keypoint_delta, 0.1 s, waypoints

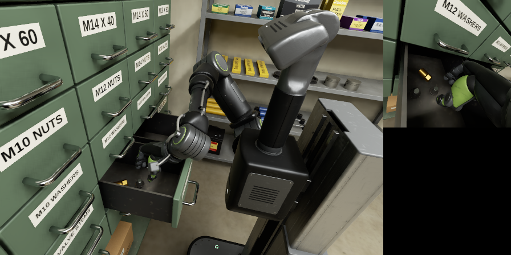R -93 447 423, -21 98 -6, -61 -9 78, 40, tips 16 22 113, 26 78 114, 7 79 114, -12 46 64, -26 43 57. Camera 524, 5 56 83, 100 -9 0

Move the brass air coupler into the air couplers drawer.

R475532500499499493498499504t500500500i500500500m500500500r500500500l500500499
